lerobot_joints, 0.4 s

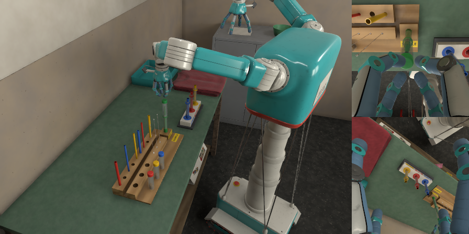R joints 113 51 -68 103 121 -101 -19, 359 -110 477, 0 0 -100, -19 98 0, 126, tips 0 -73 123, 72 0 123, 0 72 123, -72 0 123. L joints 101 72 -106 100 -72 70 16, 469 339 262, 0 1 -100, 90 -43 -1, 21, tips 0 17 123, 18 0 123, 0 -17 123, -17 0 123. Torso joints 507. Base. Camera -255 1131 903, 51 -63 -59, -78 -63 -1
{"right_j1.pos": 112.6, "right_j2.pos": 50.7, "right_j3.pos": -67.5, "right_j4.pos": 103.0, "right_j5.pos": 121.5, "right_j6.pos": -100.7, "right_j7.pos": -19.2, "right_grip.pos": 100, "right_thumb_x.pos": 0.0, "right_thumb_y.pos": -72.6, "right_thumb_z.pos": 123.2, "right_index_x.pos": 72.4, "right_index_y.pos": 0.0, "right_index_z.pos": 123.3, "right_middle_x.pos": 0.0, "right_middle_y.pos": 72.4, "right_middle_z.pos": 123.3, "right_ring_x.pos": -72.4, "right_ring_y.pos": 0.0, "right_ring_z.pos": 123.3, "left_j1.pos": 101.2, "left_j2.pos": 72.0, "left_j3.pos": -106.2, "left_j4.pos": 99.9, "left_j5.pos": -72.4, "left_j6.pos": 70.5, "left_j7.pos": 15.7, "left_grip.pos": 16, "left_thumb_x.pos": 0.0, "left_thumb_y.pos": 17.1, "left_thumb_z.pos": 123.4, "left_index_x.pos": 17.6, "left_index_y.pos": 0.0, "left_index_z.pos": 123.3, "left_middle_x.pos": 0.0, "left_middle_y.pos": -16.9, "left_middle_z.pos": 123.1, "left_ring_x.pos": -16.5, "left_ring_y.pos": 0.0, "left_ring_z.pos": 122.9, "t1.pos": 506.8, "forward.pos": 0.0, "left.pos": 0.0, "turn_left.pos": 0.0}

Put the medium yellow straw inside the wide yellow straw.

{"right_j1.pos": 112.7, "right_j2.pos": 50.7, "right_j3.pos": -67.5, "right_j4.pos": 102.9, "right_j5.pos": 121.5, "right_j6.pos": -100.8, "right_j7.pos": -19.3, "right_grip.pos": 100, "right_thumb_x.pos": 0.0, "right_thumb_y.pos": -72.5, "right_thumb_z.pos": 123.2, "right_index_x.pos": 72.3, "right_index_y.pos": 0.0, "right_index_z.pos": 123.3, "right_middle_x.pos": 0.0, "right_middle_y.pos": 72.3, "right_middle_z.pos": 123.3, "right_ring_x.pos": -72.3, "right_ring_y.pos": 0.0, "right_ring_z.pos": 123.3, "left_j1.pos": 94.8, "left_j2.pos": 75.2, "left_j3.pos": -108.2, "left_j4.pos": 90.7, "left_j5.pos": -72.3, "left_j6.pos": 67.3, "left_j7.pos": 2.0, "left_grip.pos": 16, "left_thumb_x.pos": 0.0, "left_thumb_y.pos": 17.1, "left_thumb_z.pos": 123.4, "left_index_x.pos": 17.7, "left_index_y.pos": 0.0, "left_index_z.pos": 123.2, "left_middle_x.pos": 0.0, "left_middle_y.pos": -16.5, "left_middle_z.pos": 123.3, "left_ring_x.pos": -16.6, "left_ring_y.pos": 0.0, "left_ring_z.pos": 122.9, "t1.pos": 505.9, "forward.pos": 0.1, "left.pos": 0.0, "turn_left.pos": 0.0}
